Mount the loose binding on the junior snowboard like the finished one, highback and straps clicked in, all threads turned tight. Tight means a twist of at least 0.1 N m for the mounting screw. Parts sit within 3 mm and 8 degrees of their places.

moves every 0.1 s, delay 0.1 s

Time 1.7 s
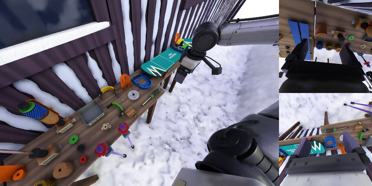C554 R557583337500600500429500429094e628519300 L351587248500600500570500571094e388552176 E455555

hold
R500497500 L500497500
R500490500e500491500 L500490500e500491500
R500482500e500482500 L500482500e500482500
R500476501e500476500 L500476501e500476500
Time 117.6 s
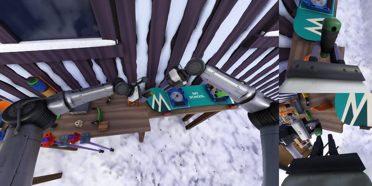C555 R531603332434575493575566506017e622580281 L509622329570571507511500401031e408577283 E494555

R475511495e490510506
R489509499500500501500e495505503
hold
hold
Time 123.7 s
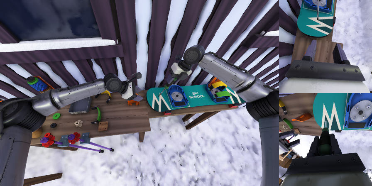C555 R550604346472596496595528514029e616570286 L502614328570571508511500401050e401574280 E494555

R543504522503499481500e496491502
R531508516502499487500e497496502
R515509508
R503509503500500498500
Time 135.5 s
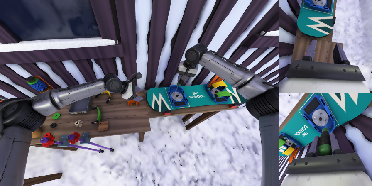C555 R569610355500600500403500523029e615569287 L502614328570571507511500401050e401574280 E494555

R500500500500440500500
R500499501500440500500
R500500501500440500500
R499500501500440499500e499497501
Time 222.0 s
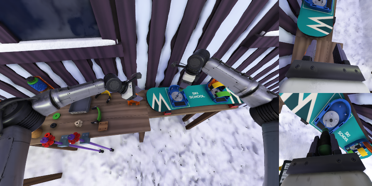C555 R569611345500600500548500588029e621576283 L502614328570571507511500401050e401573280 E494555

R501497500500455500500e501497499
R501500500500442500500
R501501500500441500500
R501501500500440500500e501497500
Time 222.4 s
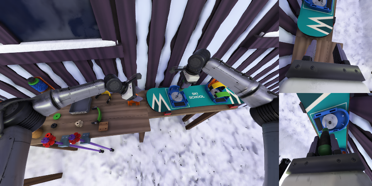C555 R570611345500600500487500599029e621576282 L502615328570571507511500401050e401574280 E494555

R501499500500440500500
R501499500500440500500
R501499501500440500500
R501500501499440500500e500497500
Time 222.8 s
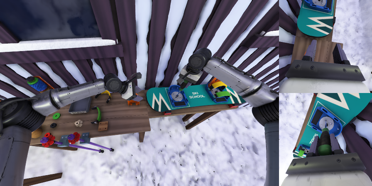C555 R570610345500600500416500555029e621574282 L502614328570571507511500401050e401573280 E494555

R500500501500440500500
R500499501500440500500
R500500500500440500500
R500500501500440499500e500497500
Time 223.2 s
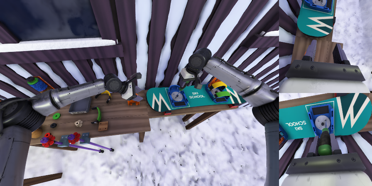C555 R570610345500600500404500473029e621574282 L502614328570571507511500401050e401573280 E494555

R500500501500440500500
R500499501500440500500
R499500500500440500500
R499500500500440500500e500497500
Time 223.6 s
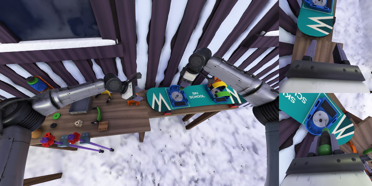C555 R570610346500600500447500415029e621573282 L502614328570571507511500401050e401573280 E494555

R499500500500440500500
R500500501500440500500
R499500501500440500500
R499500500500440500500
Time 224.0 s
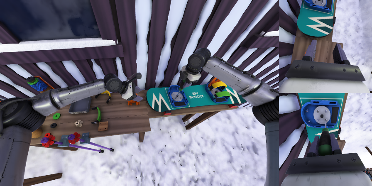C555 R570611346500600500540500408029e621573283 L502615328570571507511500401050e401573280 E494555

R499500499501444500500e501496500
R500503499500464500500
R501505500500489500500
R500504501500521500500
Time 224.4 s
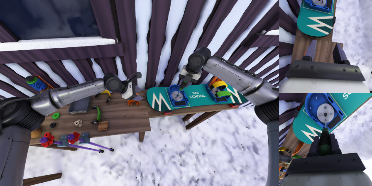C555 R570610346500600500587500450029e621571283 L502613328570571507511500401050e401573280 E494555

R500502501500545500500
R500502500500557500500
R501502500501560500500
R501502500501561500500e501501499
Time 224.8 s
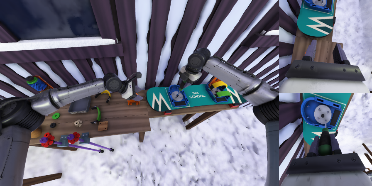C555 R570611346500600500542500409029e621572283 L502613328570571507511500401050e401573280 E494555

R501502500501562500500
R500502500500562500500
R500502500500560500500e501500499
R500502499501560500500
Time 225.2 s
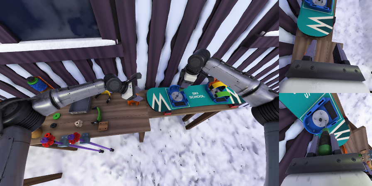C555 R570612346500600499458500409029e621574283 L502615328570571507511500401050e401573280 E494555

R500502499501561500500
R500502499501561500500
R500502500501561500500
R500502500501560500500e501501499
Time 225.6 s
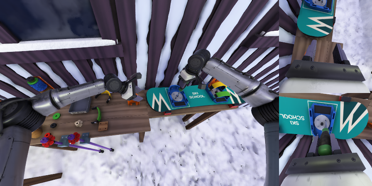C555 R570612345501600500404500472029e621574282 L502614328570571507511500401050e401573280 E494555

R500502500501560500500
R499502500501560500500
R499502500501561500500e501502499
R499502500501561500500
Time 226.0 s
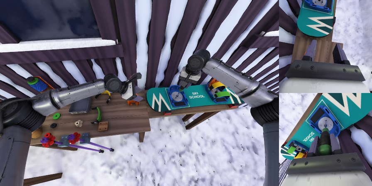C555 R570612345501600500416501554029e621575282 L502615328570571507511500401050e401573280 E494555

R500502500501560500500
R499502500501560500500
R499502500501560500500e500501500
R499502500501561500500
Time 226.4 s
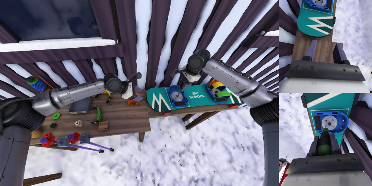C555 R570612345500600500486500599029e621576282 L502614328570571507511500401050e401573280 E494555

R500502501501557500500
R500502501500537500500
R500502500500515500500
hold
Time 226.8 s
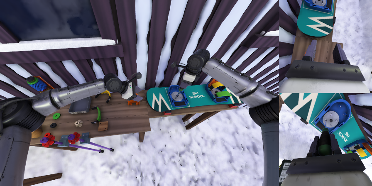C555 R570612345500600499548500588029e621576283 L502614328570571507511500401050e401573280 E494555

hold
R500498500
R500495500500496500500
R500494500500476500500e501495499
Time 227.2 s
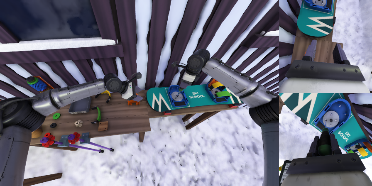C555 R570611345500600500549500587029e621576283 L502614328570571507511500401050e401573280 E494555

R501497500500454500500e501494500
R501499500500443500500
R501501500500441500500
R500499500500440500500
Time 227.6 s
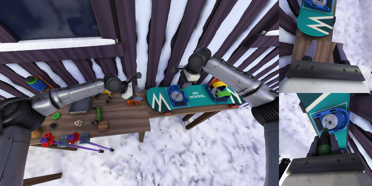C555 R570610345500600500487500599029e621574283 L502614328570571507511500401050e401573280 E494555

R501500500500440500500e501498499
R501500500500440500500
R501500501500441500500
R500501501500440500500e500499500
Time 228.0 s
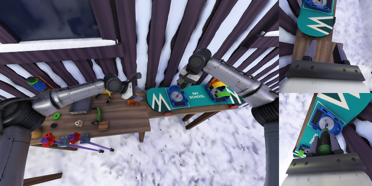C555 R570610345500600500423500564029e621574282 L502614328570571508511500401050e401573280 E494555

R500499501500440500500
R501499501500440500500
R501500501500440500500e500498500
R500500501500440500500
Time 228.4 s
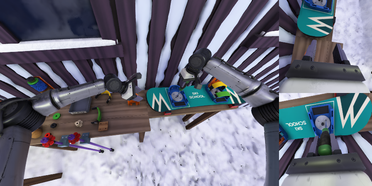C555 R570611345500600500404500473029e621574282 L502615328570571507511500401050e401573280 E494555

R499500501500440499500
R499500500500440499500
R499500500500440500500e500495501
R500500500500440500500
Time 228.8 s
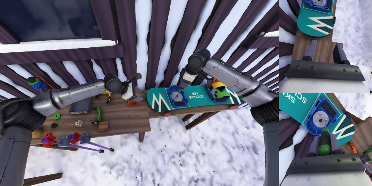C555 R570611346500600500457500410029e621574283 L502615328570571507511500401050e401574280 E494555

R500499501500440500500
R499499500500440500500
R499501500500440500500
R499500500500440500500e499497501
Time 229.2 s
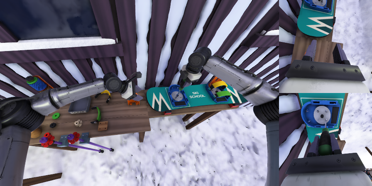C555 R570609346500600500530500405029e621572283 L502613328570571508511500401050e401573280 E494555

R500500500500444500500
R500503500500464500500
R500507500500489500500
R500504500500521500500
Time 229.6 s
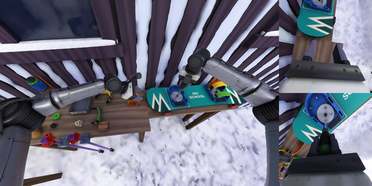C555 R570611346500600500586500449029e621573283 L502614328570571507511500401050e401573280 E494555

R500502500500546500500
R500502500501558500500e501502499
R500502500501561500500
R501502500501561500500
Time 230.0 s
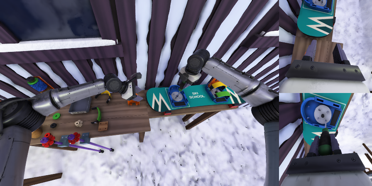C555 R570612346501600500542500409029e621574283 L502614328570571507511500401050e401573280 E494555

R501502500500561500500e501501499
R500502500501561500500
R500502500501561500500
R500502500501561500500e501502499
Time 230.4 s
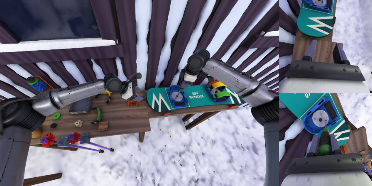C555 R570612346501600500458500409029e621574283 L502615328570571507511500401050e401573280 E494555

R500502500501561500500
R500502499501561500500
R500502499501561500500e502502498
R500502499501561501500
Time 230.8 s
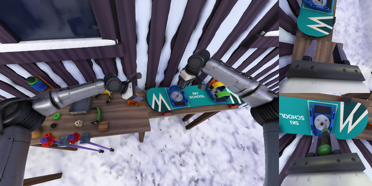C555 R570612345501600500404501472029e621575283 L502614328570571507511500401050e401573280 E494555

R500502500501561501500
R499502500501561500500e501501499
R499502500500562500500
R499502500501561500500
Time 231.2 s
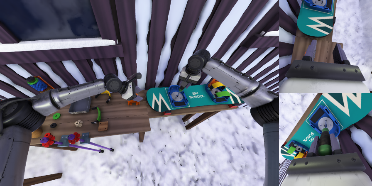C555 R570612345500600500416501554029e621575282 L502614328570571507511500401050e401573280 E494555

R499502500501561500500
R499502500501561500500e500501500
R500502501501561500500
R500502501501561500500
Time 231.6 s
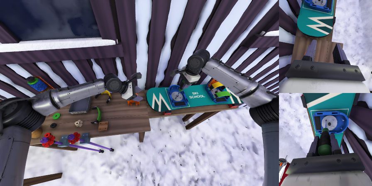C555 R570612345500600500485500599029e621576282 L502614328570571507511500401050e401573280 E494555

R499502500501558500500
R499502500501538500500e500501500
hold
hold
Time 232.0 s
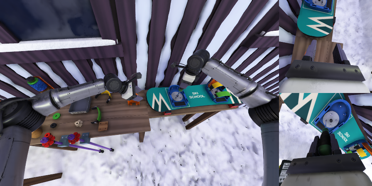C555 R569612345500600500548500588029e621577283 L502614328570571507511500401050e401573280 E494555

hold
R500498500
R500495500500497500500
R500495500500477500500
R501497500500455500500
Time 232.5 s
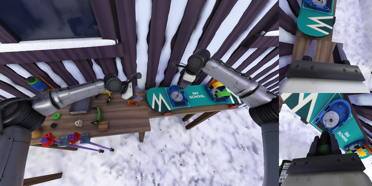C555 R570611345500600500547500588029e621576283 L502614328570571507511500401050e401573281 E494555

R501499500500443500500e501495500
R501500500500441500500
R501500500500441500500
R501500500500440500500
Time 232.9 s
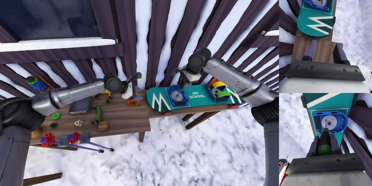C555 R570610345500600500476500597029e621574282 L502614328570571507511500401050e401573280 E494555

R501500500500440500500
R501500501500440500500e500497500
R501500501500440500500
R500500501500440500500
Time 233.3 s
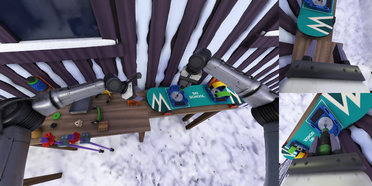C555 R570611345500600500407500536029e622575282 L502615328570571507511500401050e401574281 E494555

R500500501500440499500
R500499500500440499500e499495502
R500499501500440500500
R500500501500440500500
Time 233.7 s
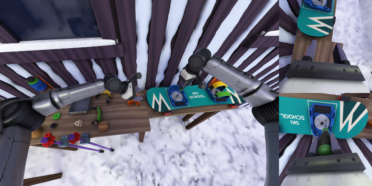C555 R570610345500600500412501453029e621573282 L502614328570571507511500401050e401573280 E494555

R500499501500440500500
R499500500500440499500e499497501
R499500500500440500500
R499500500500440500500
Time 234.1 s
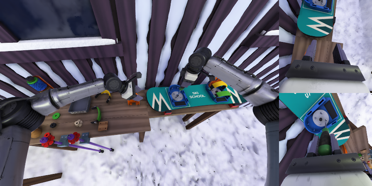C555 R570610346500600500477500403029e621573282 L502614328570571507511500401050e401573280 E494555

R500500501500440500500
R499500500500440500500e499497501
R499500500500440500500
R499500500500444500500
